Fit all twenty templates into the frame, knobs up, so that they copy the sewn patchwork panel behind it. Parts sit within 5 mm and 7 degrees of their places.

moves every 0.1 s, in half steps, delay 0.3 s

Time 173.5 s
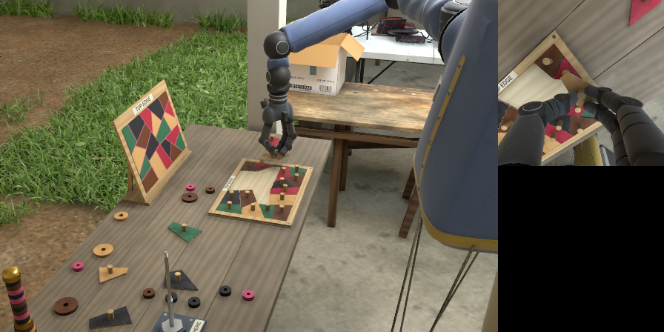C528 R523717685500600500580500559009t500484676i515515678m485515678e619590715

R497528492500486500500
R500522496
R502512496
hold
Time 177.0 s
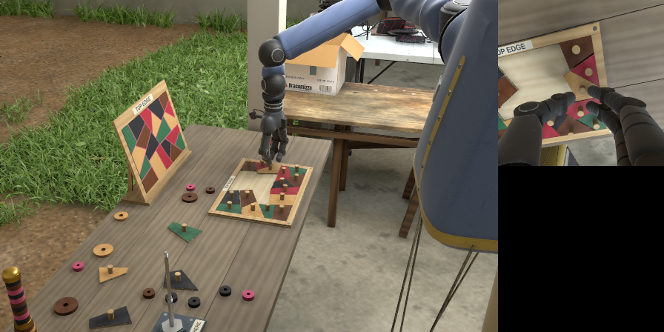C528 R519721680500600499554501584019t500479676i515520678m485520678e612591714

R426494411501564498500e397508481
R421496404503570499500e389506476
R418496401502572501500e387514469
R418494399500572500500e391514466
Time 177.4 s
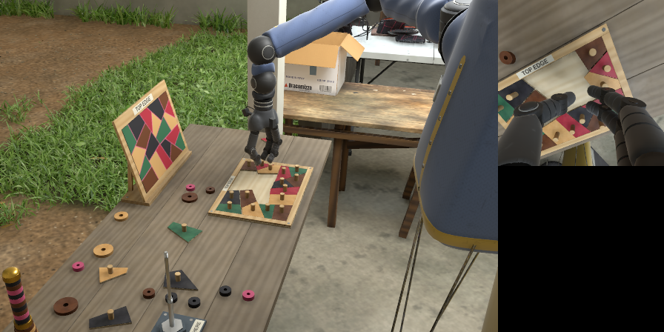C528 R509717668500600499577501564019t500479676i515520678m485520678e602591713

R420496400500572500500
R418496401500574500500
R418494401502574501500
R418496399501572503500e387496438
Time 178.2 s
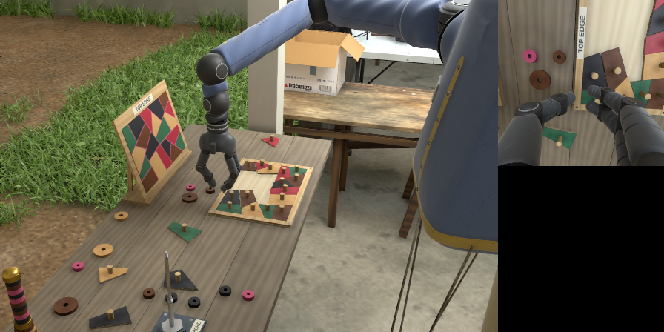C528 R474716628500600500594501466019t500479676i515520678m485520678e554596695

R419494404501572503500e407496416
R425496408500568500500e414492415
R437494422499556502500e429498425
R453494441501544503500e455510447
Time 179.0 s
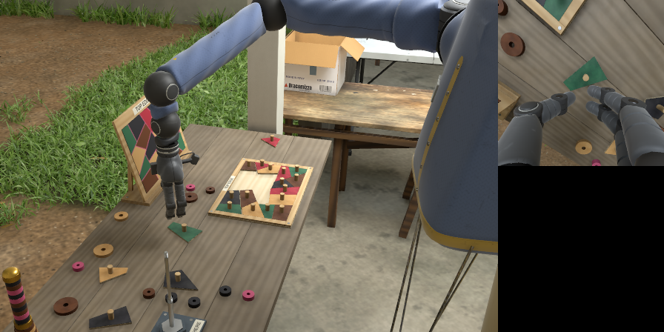C528 R444716592500600501531501405019t500479676i515520678m485520678e517592663

R501498498
hold
R503500497
R513508501
R523518503
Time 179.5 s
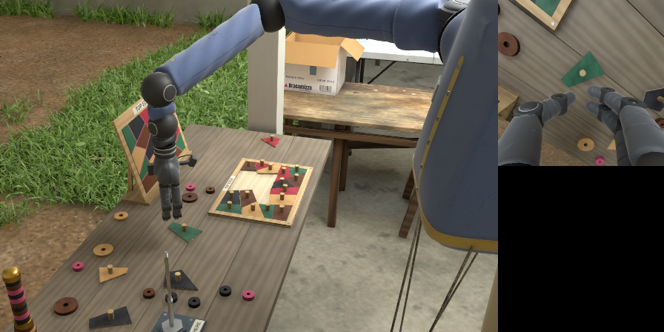C528 R443716591499600500527501404019t500479676i515520678m485520678e515593661

R530534506
R533544505
R526546504
R516536502t500504500i500496500m500497500
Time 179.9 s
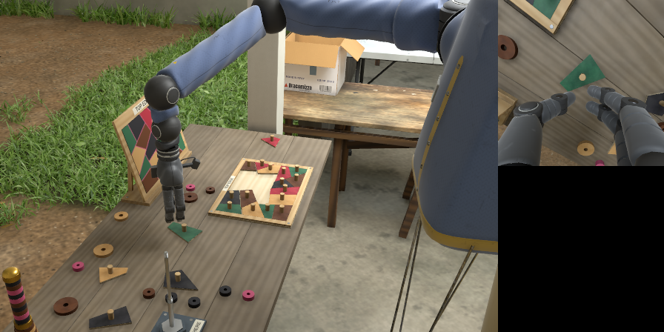C528 R446719592499600500528501404019t500479676i515520678m485520678e516594662

R509524499i500495500m500496500
R503512497t500504500i500495500m500496500
Rt500503500i500496500m500496500
Rm500499500
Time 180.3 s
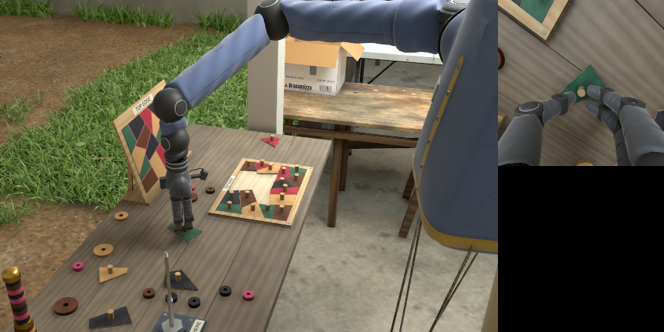C528 R450729593500600501528501404015t500481676i515519678m485519678e519600664

Ri500499499
Rt500502499i500497499m500499500
hold
hold
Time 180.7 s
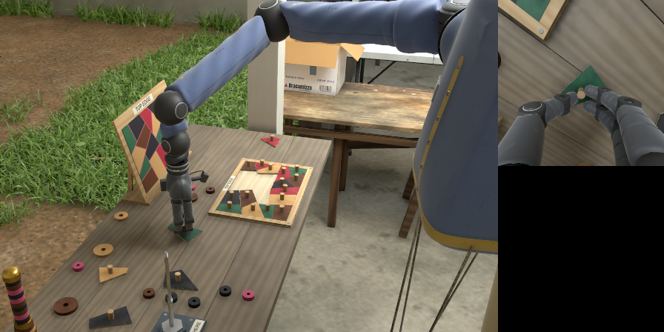C528 R451730593499600501528501404009t500484677i515515679m485515678e519601664

R503488499
R503476499
R503462499500498500500i500498499e500476504
R506452502500496500500
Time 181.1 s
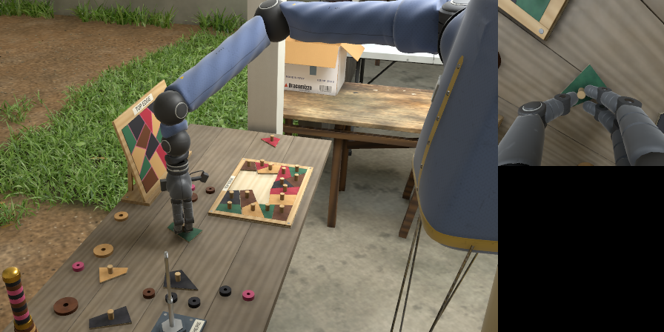C528 R451730593499600500528501404008t500484676i515515678m485514678e519601664

R516450513500486500500
R530456527501474498500
R550468551501456498500
R569482570501438498500
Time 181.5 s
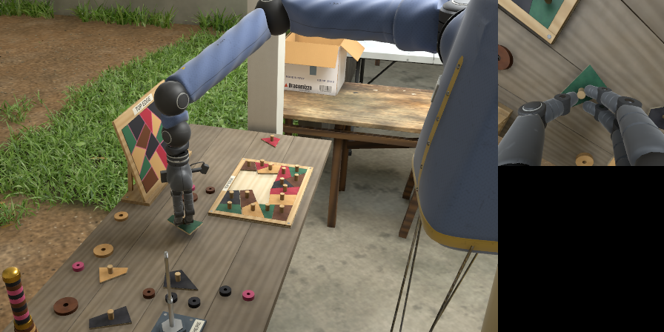C528 R451722594499600500530501405008t500484676i515515678m485514678e519596666

R582492584500426500500
R588498591500422500500e586476575
R589498593501420498500
R588496591501418498500
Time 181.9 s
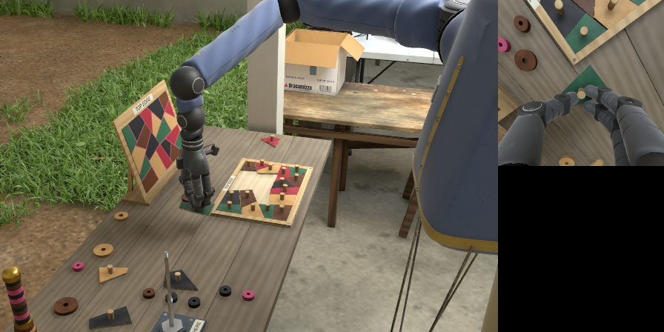C528 R462717606499600500562501421008t500484676i515515678m485514678e529591676

R588498591501418498500
R590498591501418498500
R588498591499418497500e607486555
R587498588499420497500
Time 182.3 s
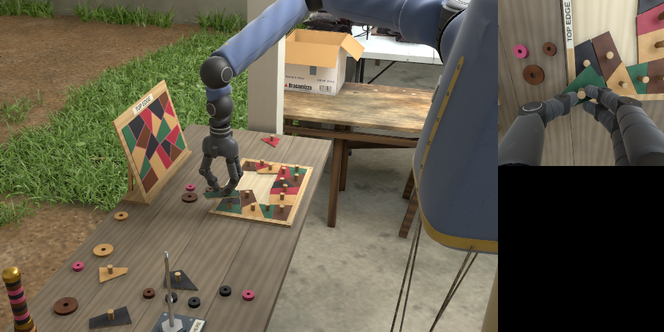C528 R481717625499600500595501469008t500484676i515515678m485514678e548586692

R583496586500422500500
R582498584500424500500
R574500576500432500500
R565506564501442498500
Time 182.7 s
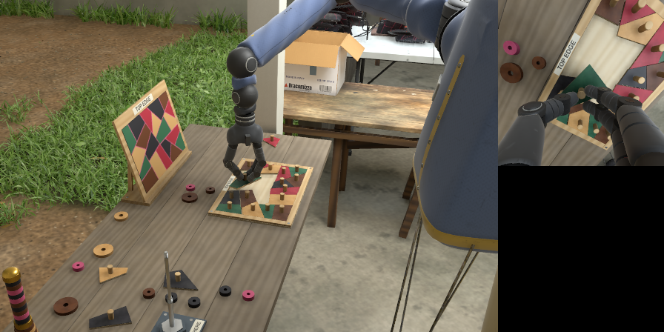C528 R499717645499600499596501526008t500484676i515515678m485514678e571583704

R544516544503458499500
R524526525502474501500e522508505
R511530509e502504501
R504522502e494504500
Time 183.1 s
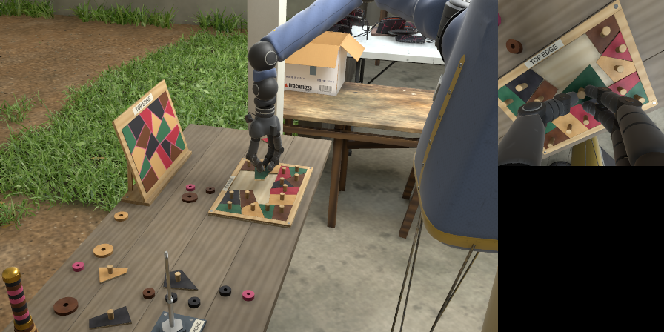C528 R513718660500600499574501567008t500484676i515515678m485514678e593583711

R503510499e496504500
R502502496500500500500e500504500
Re500504500
hold
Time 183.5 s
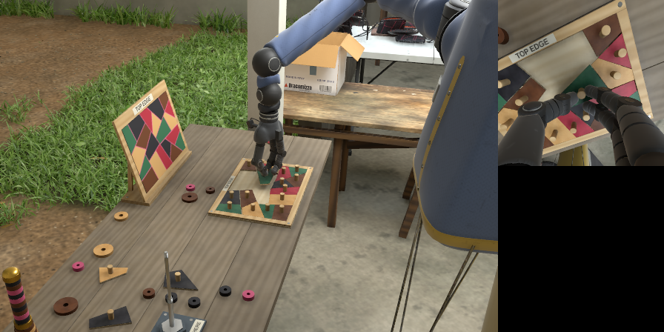C528 R515724663499600499569501572008t500484676i515515678m485514678e596584712

hold
R501500498
R502506496
R502510496
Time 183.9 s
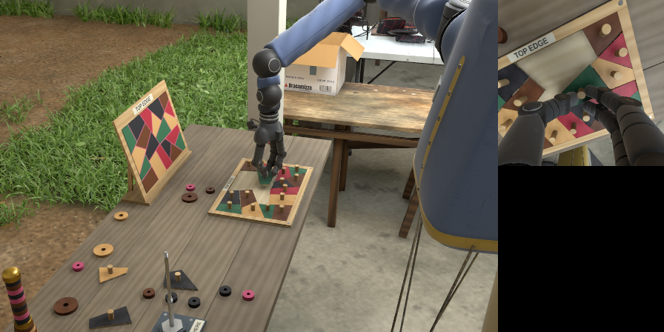C528 R515724663500600499569501572008t500484676i515515678m485514678e596584712

R502510496
R503508499
R506504500500498500500
R508500501
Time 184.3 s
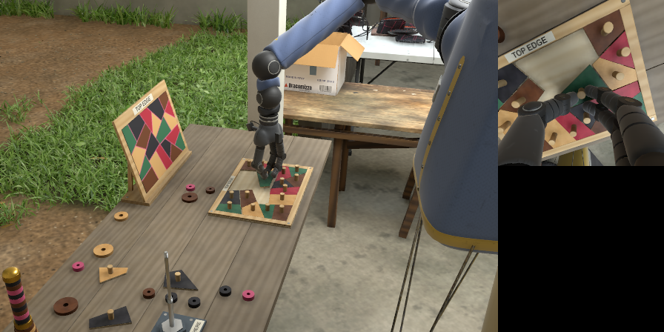C528 R515726662500600499569501572008t500484676i515515678m485514678e595585711

R509498499500498500500
R507498499
R504498500502498501500
R501500498t500501500i500499500
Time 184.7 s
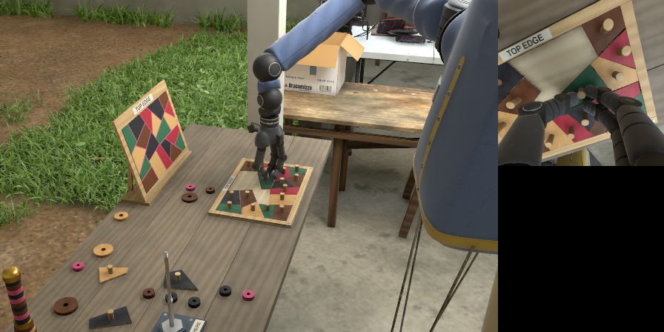C528 R516728663500600499569501573008t500484676i515515678m485514678e595586712

Rt500499500i500501500
Rt500498500i500502500m500502500
Rt500496500i500503500m500504500
Rt500496500i500504500m500505500
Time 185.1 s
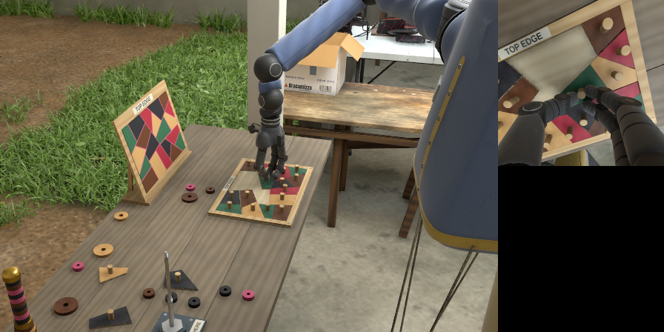C528 R517728663500600500568501574008t500484676i515515678m485514678e595586712

hold
hold
Rt500499500
Rm500501500
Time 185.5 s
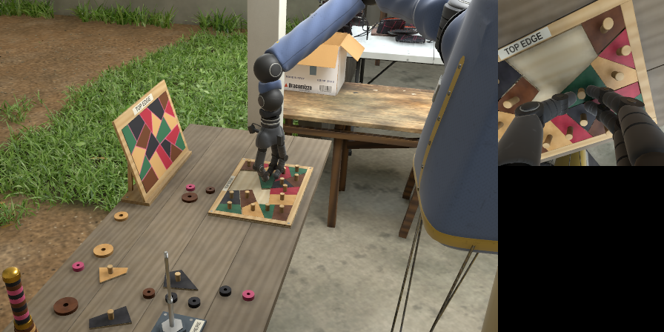C528 R517728663500600500568501574016t500480676i515519678m485518678e595586712

R503498499
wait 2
R502498496
hold
R502496496
R501488498
R501478498
R502466496
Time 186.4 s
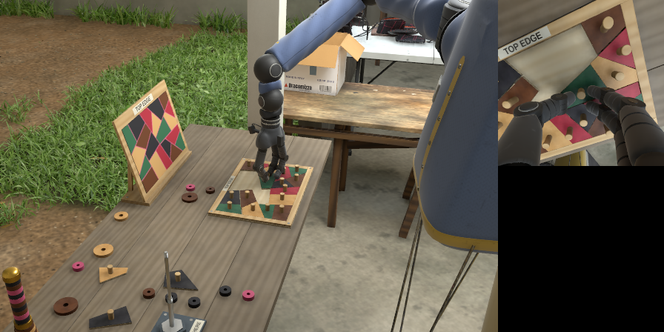C528 R517728663500600500568501574019t500479676i515520678m485520678e595586712

R500456496500502500500
R492452484500508500500
R483458469500514500500
R465472444500526500500
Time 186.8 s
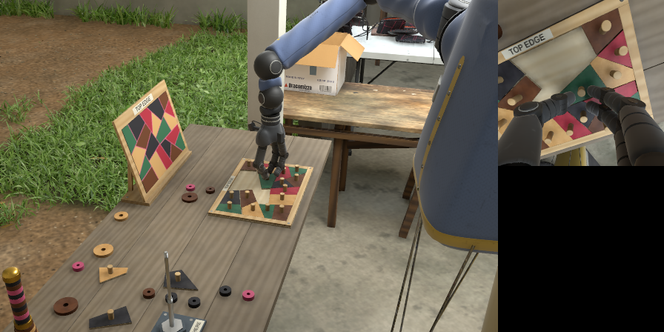C528 R517725663500600500568501574019t500479676i515520678m485520678e597585712

R448484422501538498500
R434494403501548498500
R429496395500552500500
R428496392500554500500
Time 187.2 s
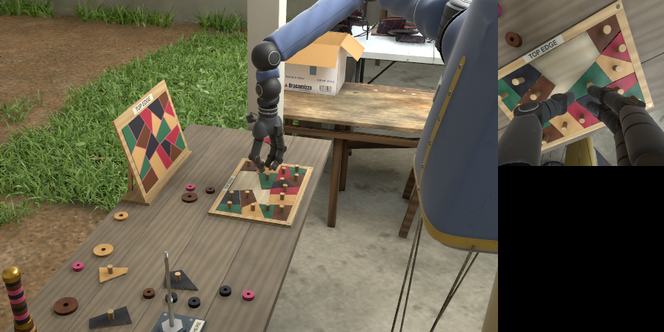C528 R513717657499600499575501566019t500479676i515520678m485520678e593583711

R429496390500556500500
R429496390499556502500e382496440
R428496392499556502500e386494435
R426494391501556503500e390502431
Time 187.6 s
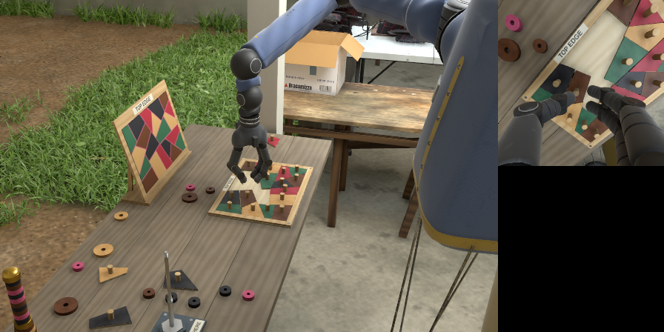C528 R498717636500600500594500535019t500479676i515520678m485520678e569585703

R429498390500556500500e400520428
R429496390500554500500
R428496392499554502500
R428498392501554503500e413518416
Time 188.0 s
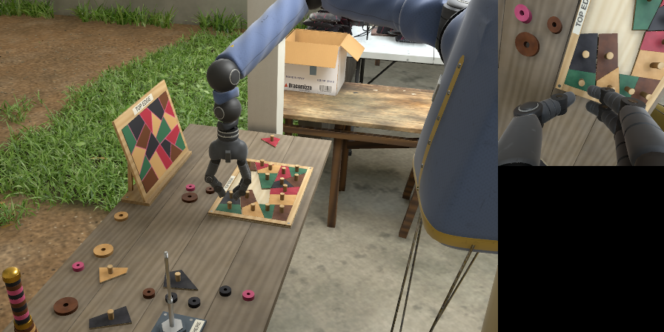C528 R483717614499600500600501494019t500479676i515520678m485520678e544584689

R428496392501556503500
R427494390501556503500
R429496390499556502500
R429498390499554502500e429518399
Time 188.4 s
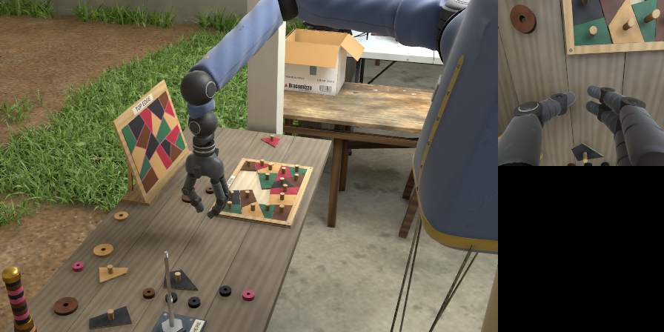C528 R467717591500600500590500456019t500479676i515520678m485520678e524588671

R428498392499554502500e429490390
R426494391501554503500e432490383
R426494391501556503500e442512385
R429496390501556503500e449520383
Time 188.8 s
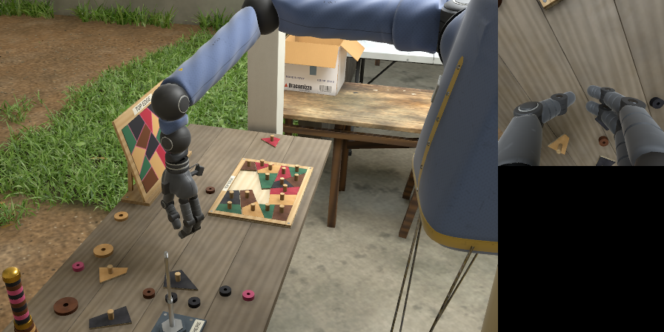C528 R452717569500600500565500424019t500479676i515520678m485520678e508593651

R430498393499554502500e453498379
R428494392498554504500e453476368
R425492393500554504500e460488362
R430494393501554503500e472518365
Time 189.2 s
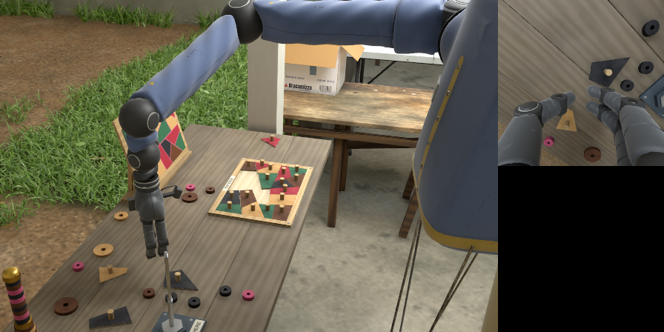C528 R436717546501600501530501405019t500479676i515520678m485520678e495592626

R431496396501552503500e482530365
R442498411501544503500e489514374
R454496429500536504500e492500393
R471496455498524504500
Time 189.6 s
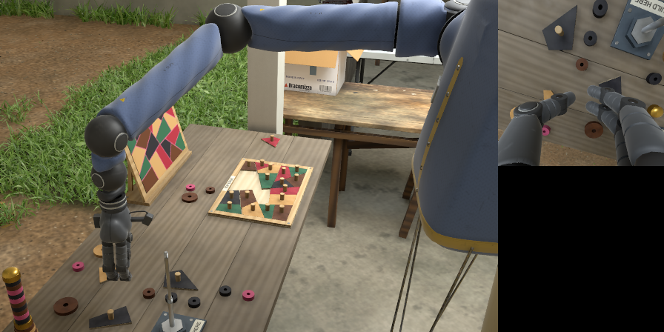C528 R421716524501600501491501400019t500479676i515520678m485520678e487591598

R485494479499512502500
R498500495
R501498498
hold
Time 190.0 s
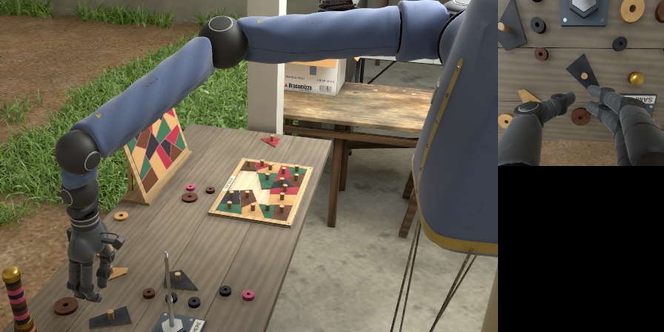C528 R410716508501600501465501406019t500479676i515520678m485520678e485591577

hold
hold
hold
R504498500
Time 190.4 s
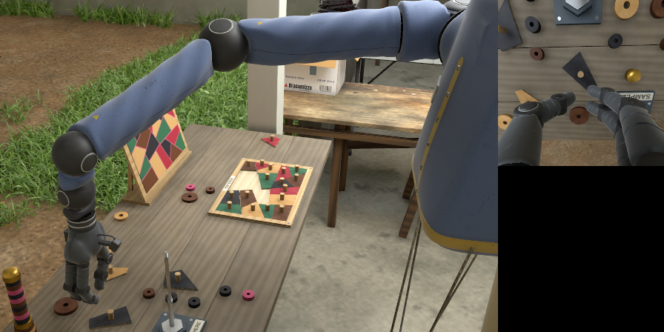C528 R409716508501600501464501407019t500479676i515520678m485520678e485592575

hold
R504500500
hold
R503498499
hold
R505500498
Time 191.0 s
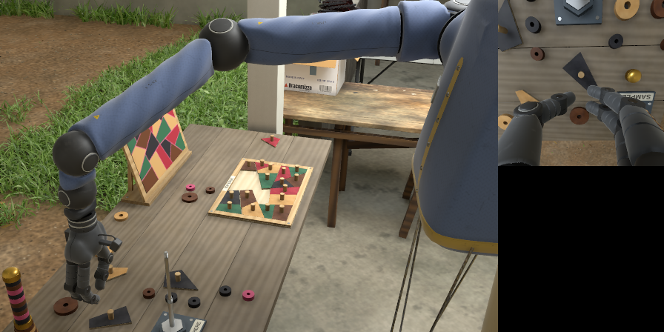C528 R410717508500600501464501407019t500479676i515520678m485520678e485592575

R515512495500502500500
R523524492
R528538490500502500500
R528544490
R521544491500502500500
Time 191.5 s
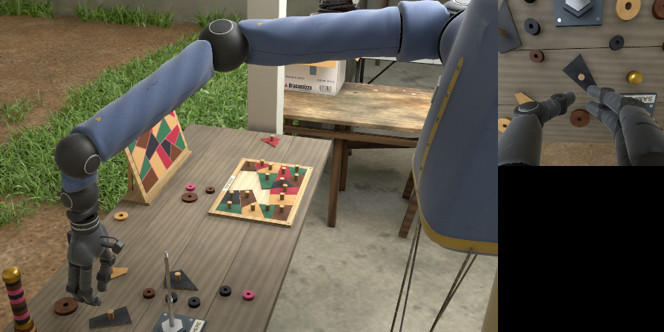C528 R411719508501600501463501407019t500479676i515520678m485520678e485593576

R513534495t500504500i500494499m500496500
R505520498
R503510499t500504500i500495500m500496500
Rt500501500i500500501m500499500
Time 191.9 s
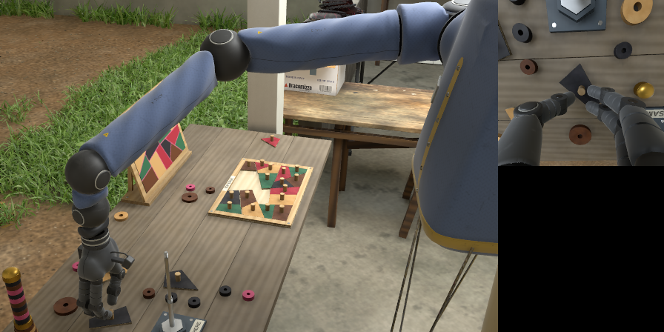C528 R416728506501600501462501408019t500479676i515520678m485520678e486599577

Rt500501500i500499500m500499500
Rt500502500m500499500
hold
Ri500498499
Rm500499500
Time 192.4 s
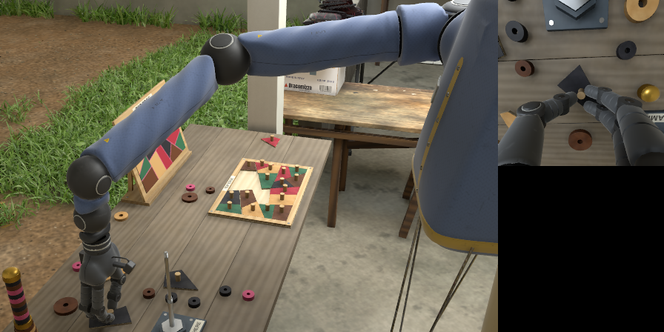C528 R416730506501600501462501408011t500483676i515515678m485516678e486601577

R503494499t500502499
R503486499
R503474499
R504460500e497476501
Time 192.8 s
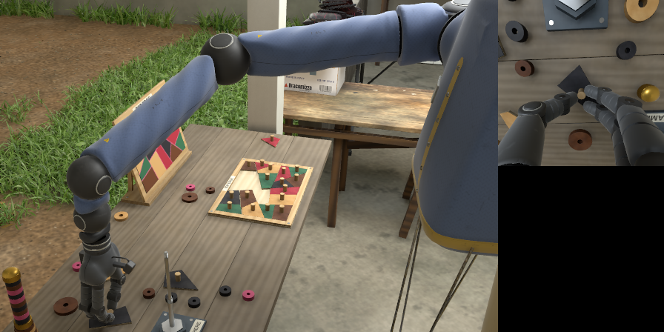C528 R416730506501600501462501408009t500484677i515515678m485515678e486601577

R508452506
R518450520500494500500
R531460541500488500500
R547474565500482500500
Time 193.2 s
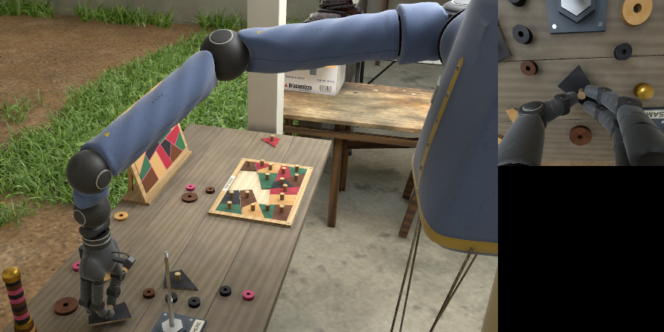C528 R416726506501600501462501408008t500484676i515515678m485515678e486598578

R560488585501478498500e513478600
R570496598501474498500e521478612
R575498602501472498500e526480615
R577500606501472498500
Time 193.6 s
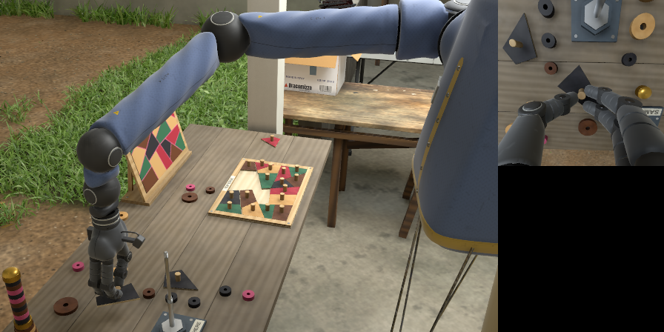C528 R422717514499600501469500405008t500484676i515515678m485515678e486591592

R576498603501472498500
R576500603500472496500e540484607
R574498604500472496500e544476603
R576498605501472498500
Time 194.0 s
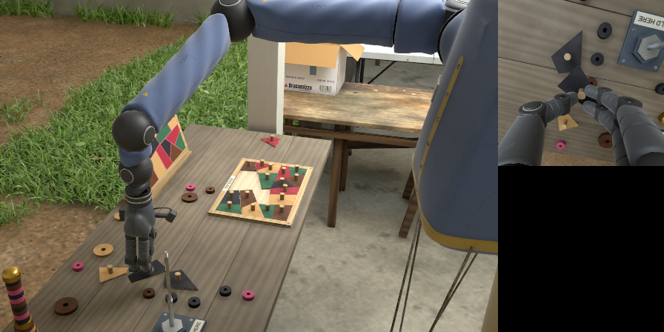C528 R437717536499600501488501401008t500484676i515515678m485515678e492585617

R576498603501472498500
R576498603501472498500
R575498602501472498500e564484596
R574498604501472498500e565482588
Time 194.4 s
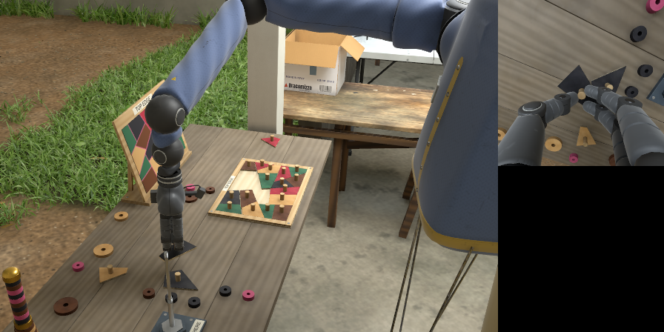C528 R452717558499600500509500400008t500484676i515515678m485515678e501581640

R575498602501472498500e572482588
R576498603501472498500
R576500603501472498500
R575496602501472498500
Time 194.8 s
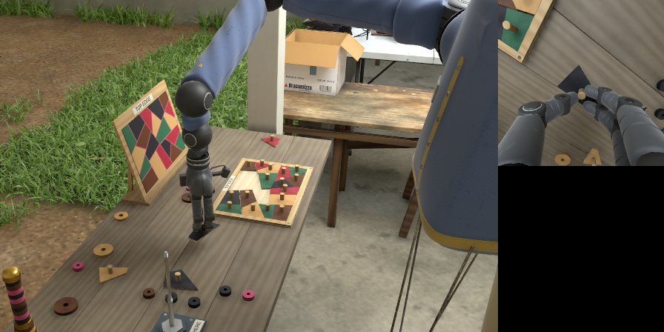C528 R468717580499600500529501404008t500484676i515515678m485515678e515577661

R576498603501472498500e596494581
R576498603501472498500e600492576
R575498602501472498500e606490574
R573496600501474498500
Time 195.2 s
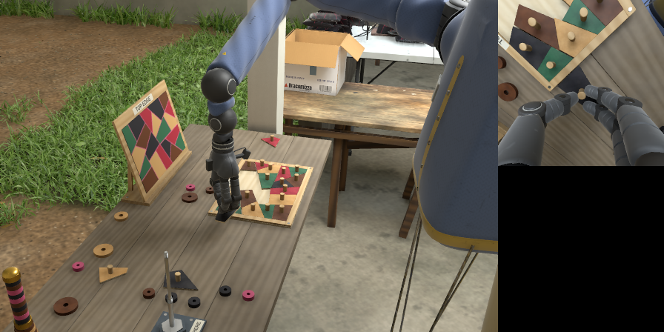C528 R483717602499600500548501412008t500484676i515515678m485515678e533575680

R569498594500474500500
R560506579500478500500e609536556
R546512560501482498500e592558545
R530522538503490499500
